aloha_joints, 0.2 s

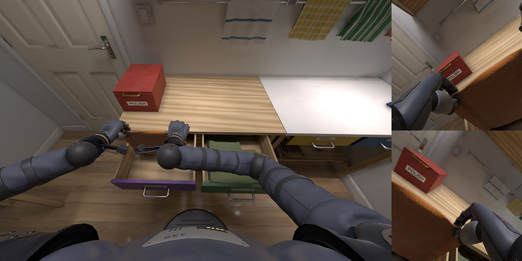R joints 45 3 -78 111 -16 -106 75, 472 83 260, 41 -1 -91, 91 -3 41, 1, tips 14 42 123, 17 58 125, 4 58 125, -12 52 119, -27 54 109. L joints 10 81 -36 134 3 -48 80, 477 307 258, 41 -2 -91, -91 3 -41, 0, tips 14 -44 122, 17 -59 126, 4 -56 124, -12 -48 119, -28 -53 109. Torso joints 682. Base. Head 0 52. Camera 125 0 732, 62 0 -79, 0 -100 0
[0.168, 1.408, -0.635, 2.337, 0.048, -0.840, 1.397, 0.00, 0.014, -0.044, 0.122, 0.017, -0.059, 0.126, 0.004, -0.056, 0.124, -0.012, -0.048, 0.119, -0.028, -0.053, 0.109, 0.786, 0.045, -1.362, 1.930, -0.288, -1.845, 1.303, 0.01, 0.014, 0.042, 0.123, 0.017, 0.058, 0.125, 0.004, 0.058, 0.125, -0.012, 0.052, 0.119, -0.027, 0.054, 0.109, 0.682, 0.000, 0.000, 0.000, 0.001, 0.908]

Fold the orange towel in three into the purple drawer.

[0.124, 1.434, -0.644, 2.353, 0.003, -0.836, 1.448, 0.00, 0.020, -0.073, 0.106, 0.019, -0.038, 0.117, 0.005, -0.048, 0.120, -0.012, -0.048, 0.119, -0.028, -0.053, 0.109, 0.773, 0.051, -1.391, 1.944, -0.284, -1.862, 1.328, 0.00, 0.019, 0.072, 0.106, 0.019, 0.040, 0.117, 0.005, 0.048, 0.121, -0.012, 0.052, 0.119, -0.028, 0.054, 0.109, 0.682, 0.000, 0.000, 0.000, 0.000, 0.908]
